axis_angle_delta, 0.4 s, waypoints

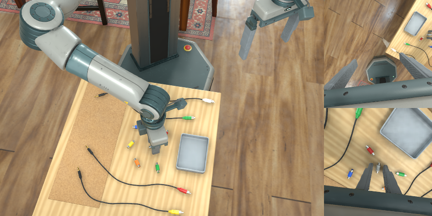R 644 -370 14, 0 0 -100, 99 -16 0, 31. L 628 -24 297, 0 0 -100, 0 -100 0, 128. Camera 1063 -562 1026, -45 23 -86, 45 89 1

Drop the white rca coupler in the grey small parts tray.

right position: 0.0 -0.1 -0.4; rotation: -0.31 -0.93 0.19 0.1
left position: 0.0 0.0 0.0; rotation: -0.45 -0.89 -0.08 0.1
